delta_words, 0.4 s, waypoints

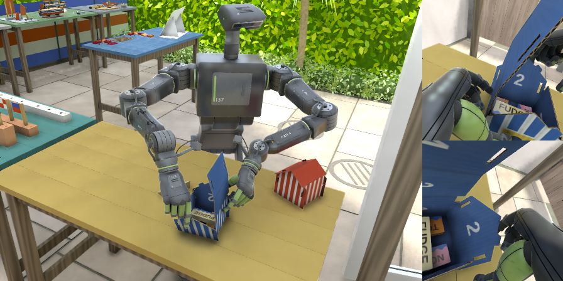R -59 686 846, -2 100 7, 46 7 -88, 49, tips 15 3 124, 15 91 126, 6 44 74, -10 40 66, -21 39 60. L 68 702 938, -72 65 -24, -25 8 97, 49, tips 15 -3 124, 15 -91 126, 6 -44 74, -10 -40 66, -21 -39 60. Base. Camera 1578, 2 46 89, 100 -5 0

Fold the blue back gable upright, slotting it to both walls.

R right 8 up 14 away 36 tipaway 1 close 1t500500500i500499500m500500500r500500500l500500500 L right 0 open 1t500500500i500501500m500500500l500500499 B500500500
